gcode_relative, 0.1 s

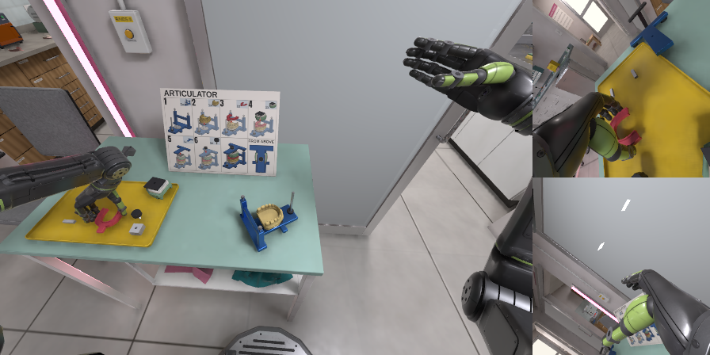R 473 -227 461, 10 99 10, 99 -11 12, 96, tips 15 -12 123, 21 106 124, 4 106 125, -13 107 122, -28 104 102. L 429 516 34, -14 0 -99, 8 -100 -1, 69, tips 15 -6 124, 21 -90 126, 4 -90 125, -12 -84 122, -26 -83 111. Base. Camera 103 6 569, 69 4 -73, 7 -100 0

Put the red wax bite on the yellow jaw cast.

T2 G91 G1 X-0.1 Y-1.0 Z16.7 A0.0 B0.0 C-0.5 S53.6
